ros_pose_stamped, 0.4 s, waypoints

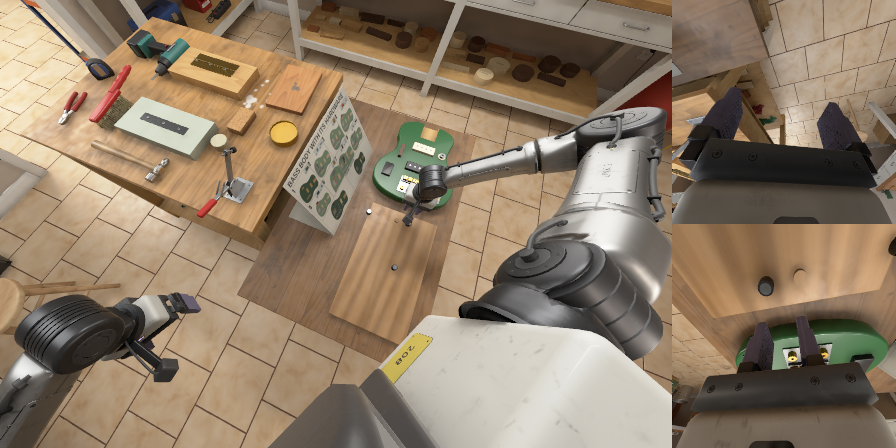R 270 -457 84, 1 0 -100, 90 44 0, 31. L 400 240 315, 0 0 -100, 0 100 0, 94. Base. Camera 201 -36 808, 26 -23 -94, -66 -75 0
right_pose: {position: {x: 0.2700, y: -0.4572, z: 0.0838}, orientation: {x: 0.530, y: 0.848, z: 0.000, w: 0.004}}
right_gripper: {position: 0.0313}
left_pose: {position: {x: 0.3998, y: 0.2397, z: 0.3147}, orientation: {x: 0.000, y: -1.000, z: 0.000, w: 0.000}}
left_gripper: {position: 0.0940}
base: {forward: 0.0000, left: 0.0000, turn_left: 0.000}

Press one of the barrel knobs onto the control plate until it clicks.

right_pose: {position: {x: 0.2406, y: -0.4312, z: 0.0636}, orientation: {x: 0.529, y: 0.849, z: 0.001, w: 0.001}}
left_pose: {position: {x: 0.4001, y: 0.2397, z: 0.3152}, orientation: {x: 0.000, y: -1.000, z: 0.000, w: 0.000}}
base: {forward: 0.0001, left: 0.0000, turn_left: 0.000}
